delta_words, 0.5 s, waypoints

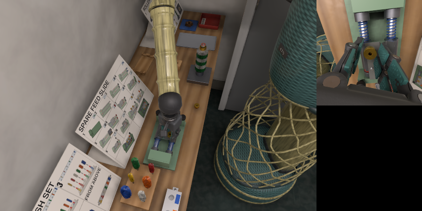R 6 922 502, 0 100 0, -79 0 61, 33. Base. Camera 1021, -4 82 58, 100 5 0

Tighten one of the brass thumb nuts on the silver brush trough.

R right 0 cw 3 close 20 B500500500
